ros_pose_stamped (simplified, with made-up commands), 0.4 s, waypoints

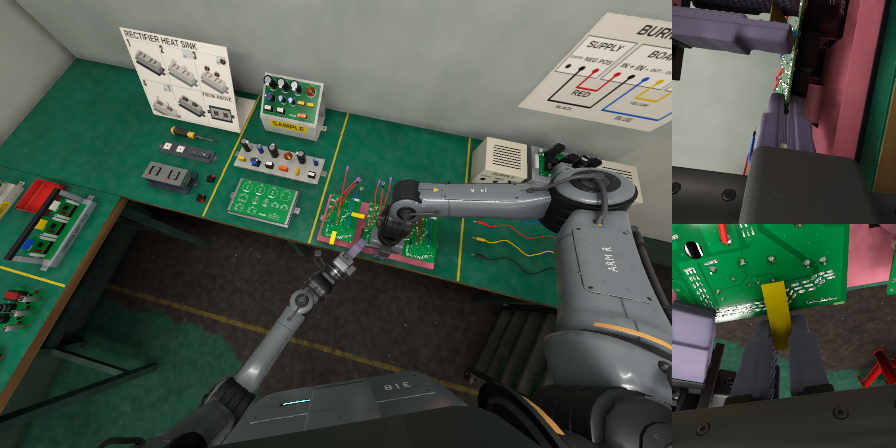R 332 -170 73, -19 8 -98, -37 -93 0, 14. L 377 -121 56, 62 -79 0, 0 0 -100, 2. Base. Camera 211 -7 817, 31 -4 -95, -14 -99 0
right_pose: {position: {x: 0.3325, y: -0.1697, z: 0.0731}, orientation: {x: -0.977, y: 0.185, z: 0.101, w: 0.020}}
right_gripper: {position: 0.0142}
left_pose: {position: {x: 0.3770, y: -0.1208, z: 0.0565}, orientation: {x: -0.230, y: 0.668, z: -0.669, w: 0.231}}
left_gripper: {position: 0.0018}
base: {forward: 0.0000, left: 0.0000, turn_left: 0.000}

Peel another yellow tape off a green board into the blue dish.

right_pose: {position: {x: 0.3323, y: -0.1712, z: 0.0709}, orientation: {x: -0.977, y: 0.185, z: 0.101, w: 0.020}}
right_gripper: {position: 0.0002}
left_pose: {position: {x: 0.3776, y: -0.1205, z: 0.0568}, orientation: {x: -0.231, y: 0.668, z: -0.668, w: 0.232}}
left_gripper: {position: 0.0000}
